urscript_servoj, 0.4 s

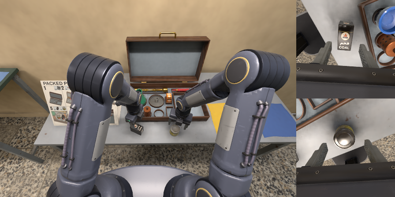R joints -14 42 -12 116 -27 27 49, 407 -170 97, 0 0 -100, -34 -94 0, 80. L joints -42 52 -30 108 9 32 77, 419 70 112, -1 0 -100, 90 -43 0, 59. Torso joints 593. Base. Head 0 52. Camera 49 -1 800, 62 0 -79, 0 -100 0
servoj([-0.2362, 0.7291, -0.2112, 2.0201, -0.4743, 0.4696, 0.8534]) # right
rq_move(69) # right
servoj([-0.7276, 0.9013, -0.5260, 1.8898, 0.1568, 0.5594, 1.3429]) # left
rq_move(118) # left
set_torso([0.593])
set_base([0.000, 0.000, 0.0000])
set_head([-0.0004, 0.9008])

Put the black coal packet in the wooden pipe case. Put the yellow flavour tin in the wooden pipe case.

servoj([-0.2358, 0.7468, -0.2152, 2.0177, -0.4766, 0.4544, 0.8571]) # right
servoj([-0.7167, 0.9161, -0.5196, 1.8925, 0.1609, 0.5369, 1.3391]) # left
set_base([0.000, 0.000, -0.0001])
